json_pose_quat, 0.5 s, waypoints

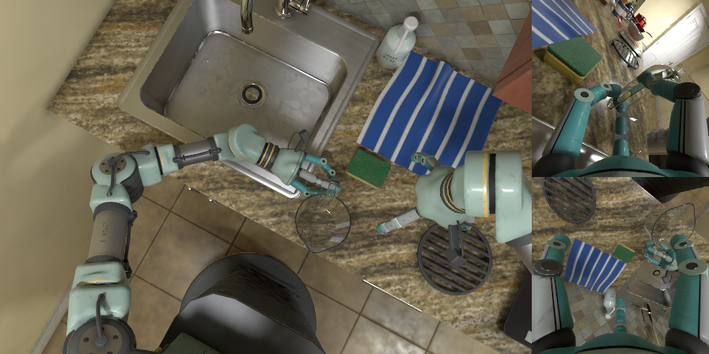R 505 -131 313, 0 0 -100, 0 100 0, 142, tips 0 -82 147, 71 41 147, -71 41 147. L 509 5 66, 8 -98 -17, -26 -19 95, 28, tips 0 39 146, 6 -3 143, -18 -9 148. Camera 318 73 1042, 13 8 -99, 47 -88 -1
{"right": {"position": [0.505, -0.131, 0.313], "rotation": [0.001, 0.000, -1.000, 0.000], "gripper": 0.142, "thumb": [0.000, -0.082, 0.147], "index": [0.071, 0.041, 0.147], "middle": [-0.071, 0.041, 0.147]}, "left": {"position": [0.509, 0.005, 0.066], "rotation": [0.633, 0.762, -0.075, 0.117], "gripper": 0.028, "thumb": [0.000, 0.039, 0.146], "index": [0.006, -0.003, 0.143], "middle": [-0.018, -0.009, 0.148]}}

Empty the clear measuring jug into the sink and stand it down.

{"right": {"rotation": [0.000, 0.000, -1.000, 0.000]}, "left": {"rotation": [0.633, 0.762, -0.074, 0.116], "gripper": 0.032, "thumb": [0.000, 0.038, 0.148], "index": [0.017, -0.011, 0.141], "middle": [-0.007, -0.013, 0.142]}}
